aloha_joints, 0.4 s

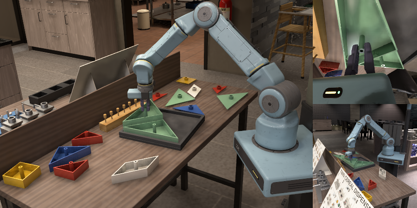R joints 55 46 31 96 -45 55 -104, 508 -312 885, 0 0 -100, -98 20 0, 12. Torso joints 506. Base. Camera 615 1082 1530, -10 -91 -41, -99 13 -4
[0.963, 0.804, 0.544, 1.673, -0.786, 0.956, -1.808, 0.17, 0.506, 0.000, 0.000, 0.000]

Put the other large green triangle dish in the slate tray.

[0.959, 0.818, 0.537, 1.677, -0.790, 0.934, -1.794, 0.01, 0.506, 0.000, 0.000, 0.000]
